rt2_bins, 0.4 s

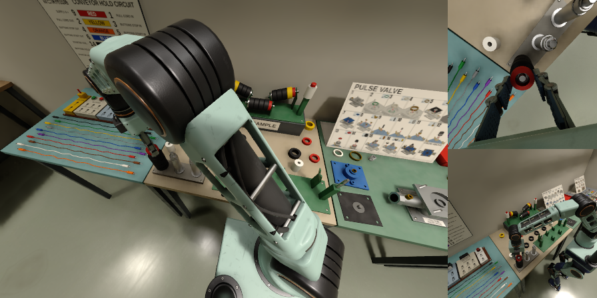R 287 515 174, 0 -1 -100, -59 -81 0, 46. Base. Camera -8 151 657, 58 13 -80, 21 -98 0

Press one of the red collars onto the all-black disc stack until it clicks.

0 128 128 113 128 128 128 186 128 128 128
